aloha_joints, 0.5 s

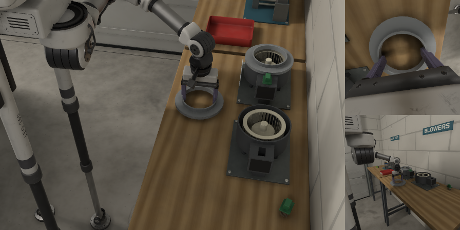R joints -93 96 109 122 96 71 58, 566 231 28, 0 1 -100, -100 -5 0, 93. Torso joints 670. Base. Camera 717 -874 1035, -16 70 -70, 98 21 -1
[-1.630, 1.669, 1.907, 2.132, 1.677, 1.238, 1.018, 0.84, 0.670, 0.000, 0.000, 0.000]

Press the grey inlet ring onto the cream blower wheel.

[-1.522, 1.764, 1.724, 2.097, 1.486, 1.346, 0.970, 0.94, 0.673, 0.000, 0.000, 0.000]
